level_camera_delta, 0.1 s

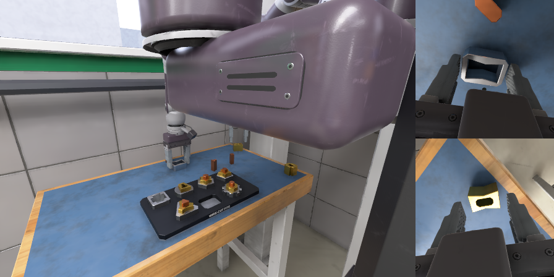R 145 277 879, 0 100 0, 100 0 2, 60. L -119 309 688, 0 100 0, 81 0 59, 66. Base. Camera 1134, 0 29 96, 100 1 0

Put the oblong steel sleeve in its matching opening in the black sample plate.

R500500500 L500500500500500500481 B500500500
